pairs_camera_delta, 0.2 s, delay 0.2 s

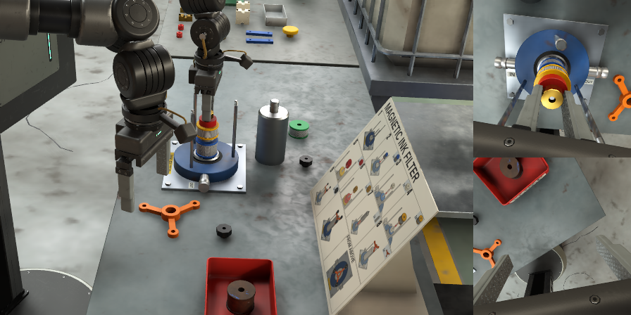R -151 46 1168, -5 85 53, -38 47 -79, 110. L -68 -107 1662, -5 85 53, -14 52 -84, 26. Base. Camera 947, 5 -85 -53

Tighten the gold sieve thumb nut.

R: position x=+0 y=+0 z=+0 | L: position x=+0 y=-1 z=-1 rotation rx=+0.0 ry=+0.5 rz=+0.3 grip=+15 | base forward=+0 left=+0 turn_left=+0.0
